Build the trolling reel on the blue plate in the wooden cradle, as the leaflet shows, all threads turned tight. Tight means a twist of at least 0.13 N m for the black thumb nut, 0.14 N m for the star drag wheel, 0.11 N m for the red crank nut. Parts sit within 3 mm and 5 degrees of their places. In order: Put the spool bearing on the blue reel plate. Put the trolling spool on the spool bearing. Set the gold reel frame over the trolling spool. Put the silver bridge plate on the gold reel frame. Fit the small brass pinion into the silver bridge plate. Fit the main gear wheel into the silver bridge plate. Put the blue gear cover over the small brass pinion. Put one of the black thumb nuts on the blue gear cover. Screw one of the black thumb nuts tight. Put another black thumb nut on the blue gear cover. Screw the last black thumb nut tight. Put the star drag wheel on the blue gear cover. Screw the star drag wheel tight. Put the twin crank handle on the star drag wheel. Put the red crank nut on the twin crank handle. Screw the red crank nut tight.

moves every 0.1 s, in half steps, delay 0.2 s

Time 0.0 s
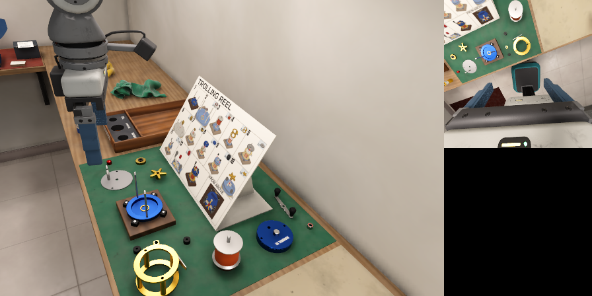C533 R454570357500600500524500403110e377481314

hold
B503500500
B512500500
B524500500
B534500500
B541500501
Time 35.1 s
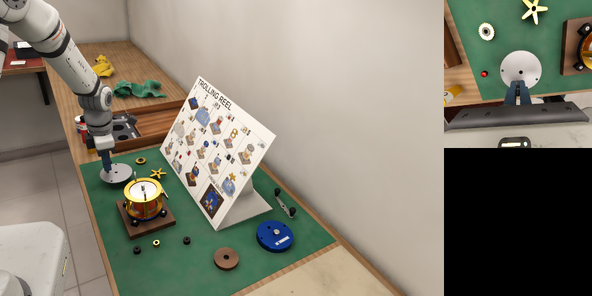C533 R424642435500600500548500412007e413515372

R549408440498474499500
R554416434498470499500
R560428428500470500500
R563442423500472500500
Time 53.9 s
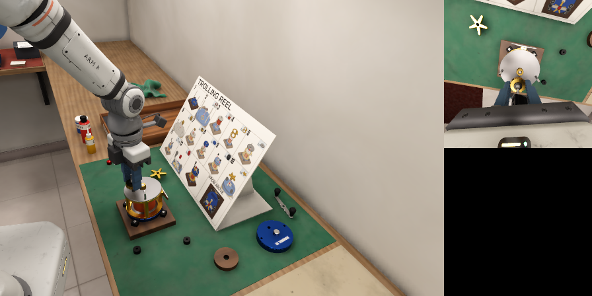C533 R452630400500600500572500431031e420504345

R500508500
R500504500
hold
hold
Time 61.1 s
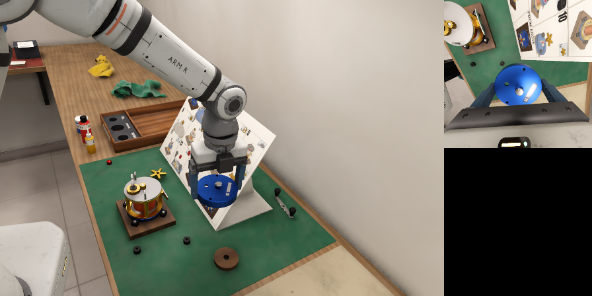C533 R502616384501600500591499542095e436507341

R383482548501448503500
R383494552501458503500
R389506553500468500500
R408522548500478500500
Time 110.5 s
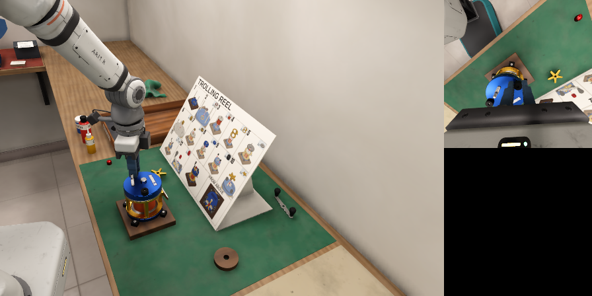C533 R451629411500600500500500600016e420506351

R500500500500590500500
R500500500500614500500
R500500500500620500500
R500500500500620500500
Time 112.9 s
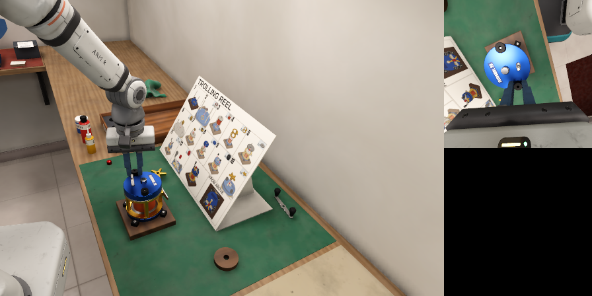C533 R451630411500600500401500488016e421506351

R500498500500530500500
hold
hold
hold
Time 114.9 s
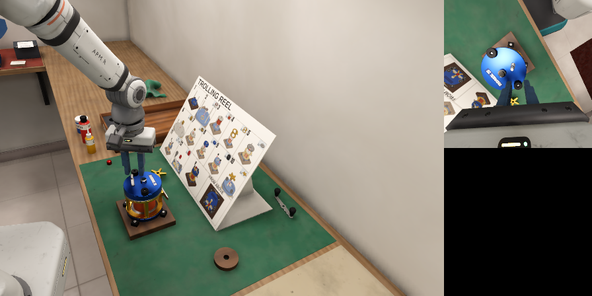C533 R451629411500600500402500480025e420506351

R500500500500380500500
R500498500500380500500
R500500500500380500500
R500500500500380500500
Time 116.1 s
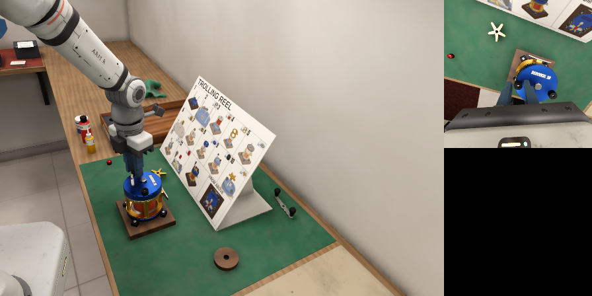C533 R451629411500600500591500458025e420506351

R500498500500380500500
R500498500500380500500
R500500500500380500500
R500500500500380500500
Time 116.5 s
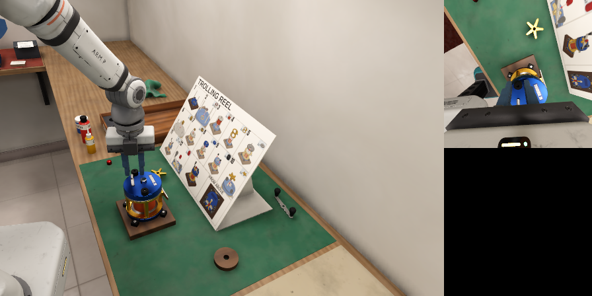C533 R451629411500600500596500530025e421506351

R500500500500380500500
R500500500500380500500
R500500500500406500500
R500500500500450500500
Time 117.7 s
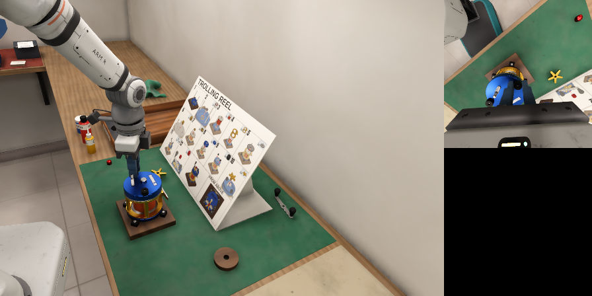C533 R451629411500600500500500600017e421506351

R500498500500526500500
R500498500500570500500
R500498500500606500500
R500498500500618500500
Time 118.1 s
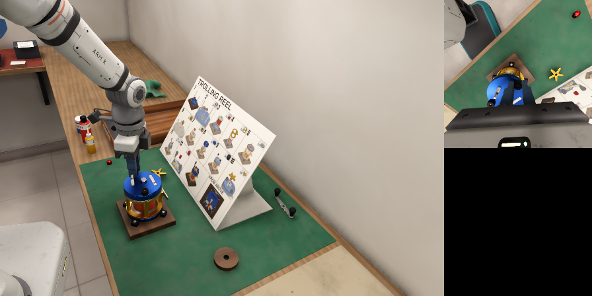C533 R451629411500600500521500598017e421506351

R500498500500620500500
R500498500500620500500
R500498500500620500500
R500498500500620500500
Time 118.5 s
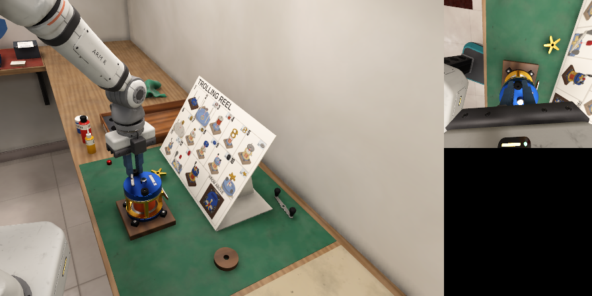C533 R451629411500600500580500560017e421506351

R500498500500620500500
R500498500500620500500
R500498500500620500500
R500498500500620500500
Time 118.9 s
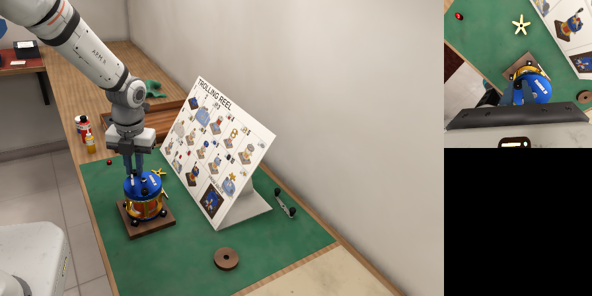C533 R451629411500600500595500470017e421506351

R500498500500620500500
R500498500500620500500
R500498500500620500500
R500498500500620500500
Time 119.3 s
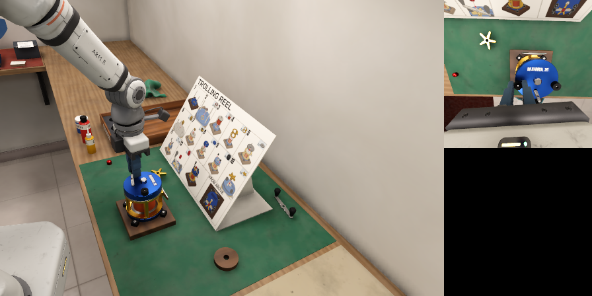C533 R451629411500600500551500414017e420506351

R500498500500620500500
R500498500500620500500
R500498500500620500500
R500498500500620500500
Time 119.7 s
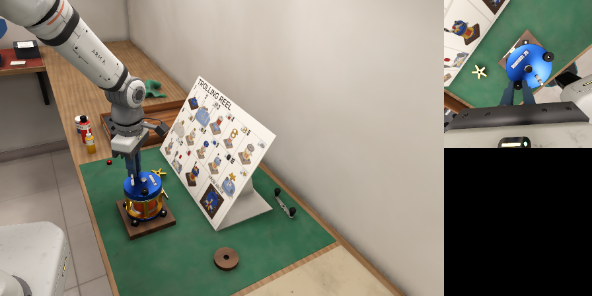C533 R451629411500600500471500404017e420506351

R500498500500620500500
R500498500500620500500
R500498500500620500500
R500498500500620500500
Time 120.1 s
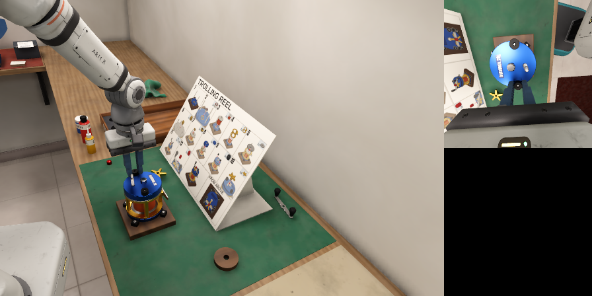C533 R451629411500600500409500458017e420506351

R500498500500594500500
R500498500500550500500
hold
hold
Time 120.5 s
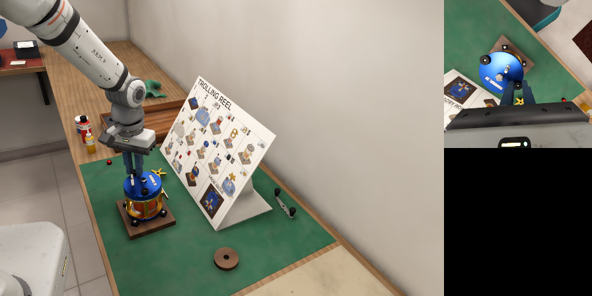C533 R451629411500600500404500528017e421506352

hold
R500498500502500501510
R500498500502500501509
hold
hold
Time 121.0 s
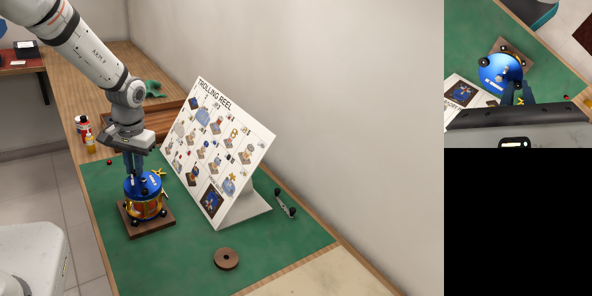C533 R451629411500600500405500530017e421506351

R498500499500474500500
R498500499500430500500
R500500500500396500500
R500500500500382500500
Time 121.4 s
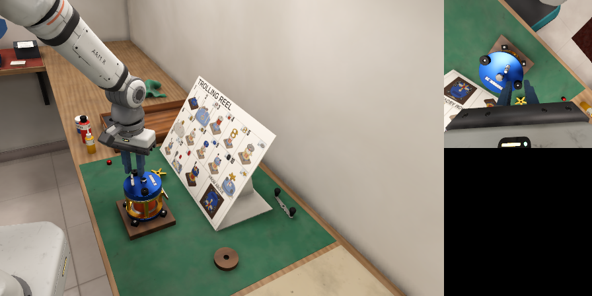C533 R451629411500600500400500510026e420506351

R500500500500380500500
R500498500500380500500
R500498500500380500500
R500500500500380500500
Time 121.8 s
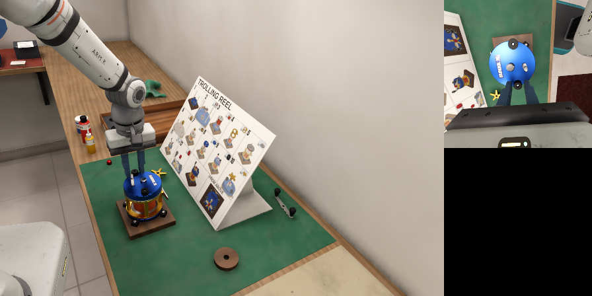C533 R451629411500600500419500442026e420506351

R500500500500380500500
R500500500500380500500
R500500500500380500500
R500500500500380500500
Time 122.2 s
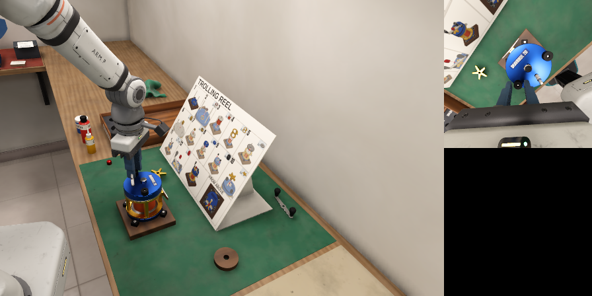C533 R451629411500600500489500401026e421506351

R500500500500380500500
R500500500500382500500
R500500500500382500500
R500500500500380500500
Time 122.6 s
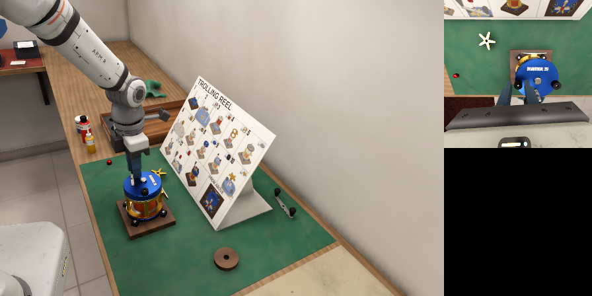C533 R451629411500600500573500432026e421506351

R500498500500380500500
R500498500500380500500
R500500500500380500500
R500500500500380500500
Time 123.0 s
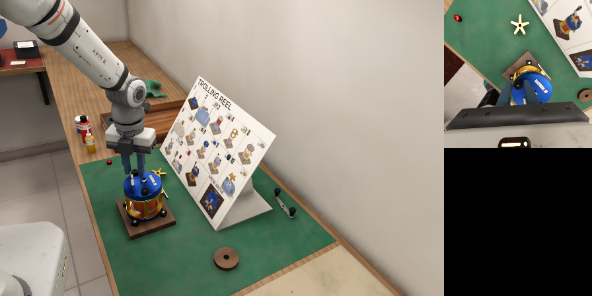C533 R451629411500600500600500498026e421506351

R500500500500380500500
R501500498500380500500
R501500498500404500500
R500500500500450500500
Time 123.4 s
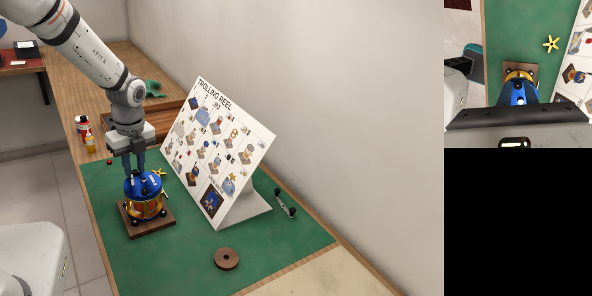C533 R451629411500600500560500580026e421506351

hold
hold
R500500500500500500474
hold
hold
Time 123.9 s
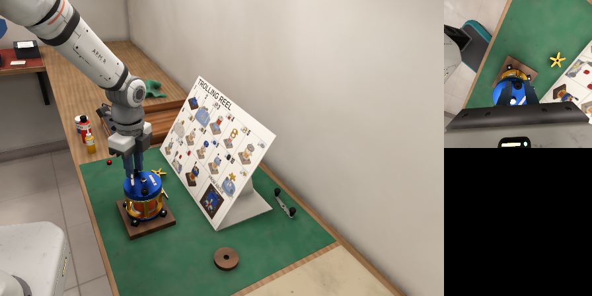C533 R451629411500600500541500591026e421506352

hold
hold
hold
R500498500500526500500
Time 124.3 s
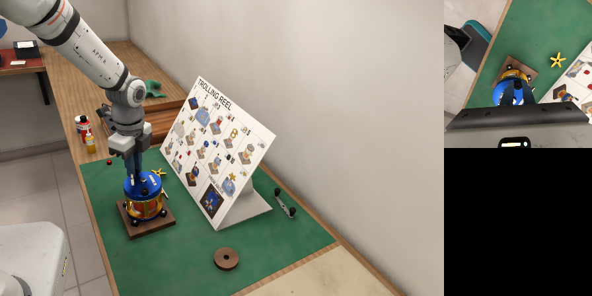C533 R451629411500600499541501591016e421506352

R500498500500570500500
R500498500500604500500
R500498500501618498500
R500498500501620498500
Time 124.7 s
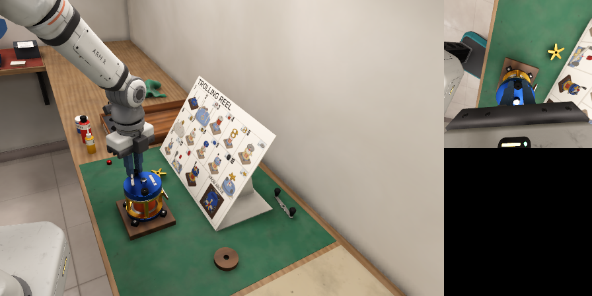C533 R451629411500600499566501575016e421506351

R500498500500620500500
R500498500500620500500
R500498500500620500500
R500498500500620500500
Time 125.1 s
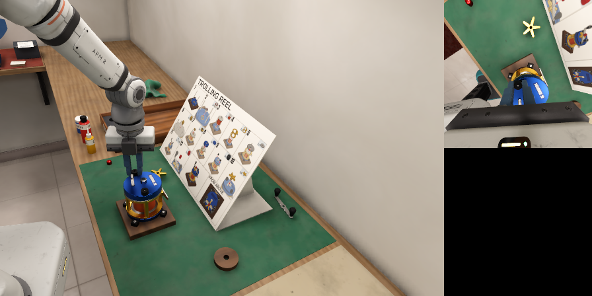C533 R451629411500600500600500501016e421506351

R500498500500620500500
R500498500500620500500
R500498500500620500500
R500498500500620500500
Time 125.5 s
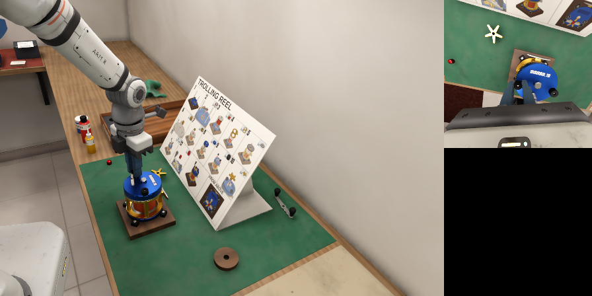C533 R451629411500600500568500427016e421506351

R500498500500620500500
R500498500500620500500
R500498500500620500500
R498498499500620500500
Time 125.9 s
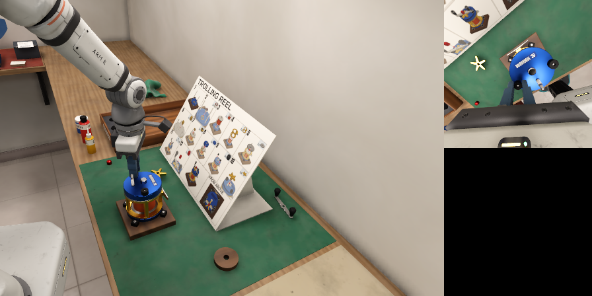C533 R451629411500600500491500400017e421506351

R500498500500622500500
R500498500500622500500
R500498500500622500500
R500498500500596500500
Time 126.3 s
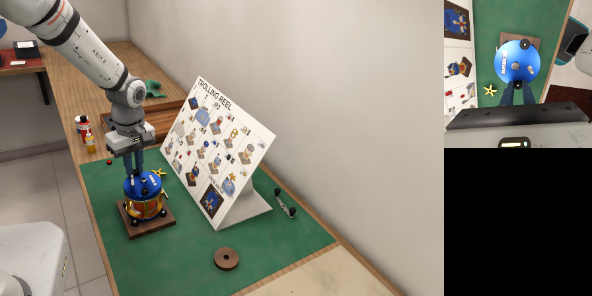C533 R451629411500600500421500439017e421506351

R500500500500552500500
hold
hold
hold
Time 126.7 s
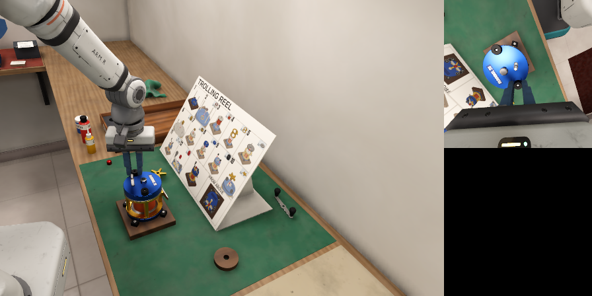C533 R451629411500600500401500488016e420506351

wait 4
R500502500
hold
hold
R500502500500500500510
R500502500500500500509
hold
hold
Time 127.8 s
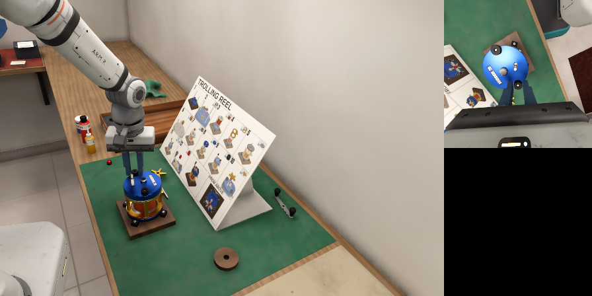C533 R451629411500600500401500489024e421506351

hold
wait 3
R500480500
R501462503500496500538
R504446514500486500500
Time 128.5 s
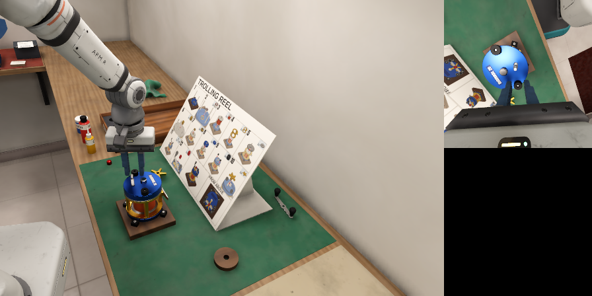C533 R451629411500600500401500489025e420505351

R509444530500472500500
R513452551500454500500
R517468564500442500500
R517490569500432500500
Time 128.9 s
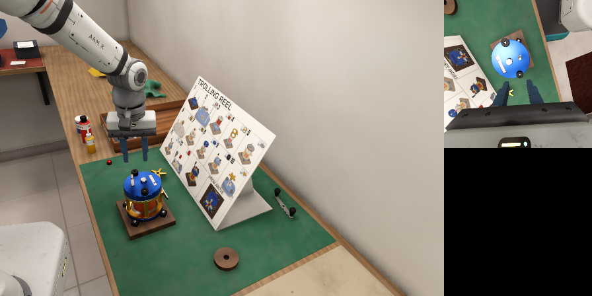C533 R452619415500600500403500475041e419504348

R517508564500424500500
R514520553500420500500
R513528548500420500500
R509534541501422498500
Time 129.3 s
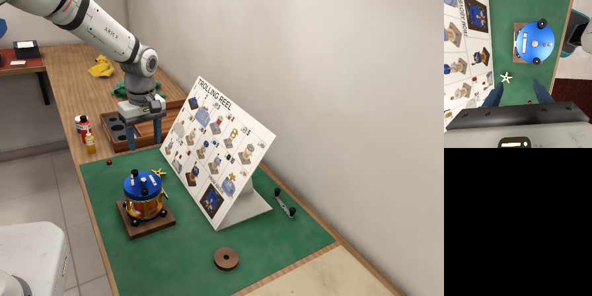C533 R456617428500600500426500432063e422508356

R509540537501420498500
R508546532500420500500
R509552530500422500500
R508566527502424501500
